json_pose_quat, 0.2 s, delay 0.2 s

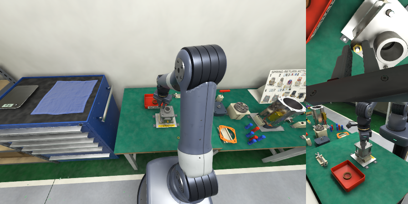R 492 65 139, 1 0 -100, -56 -83 -1, 20. Base. Head -3 50. Camera 18 150 753, 64 -3 -77, -5 -100 0
{"arm": {"position": [0.492, 0.065, 0.139], "rotation": [0.003, -0.956, 0.294, -0.003], "gripper": 0.020}, "base": [0.000, 0.000, 0.000], "head": [-0.052, 0.872]}

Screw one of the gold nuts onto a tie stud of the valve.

{"arm": {"rotation": [0.000, -0.955, 0.295, -0.002], "gripper": 0.010}, "head": [-0.050, 0.870]}
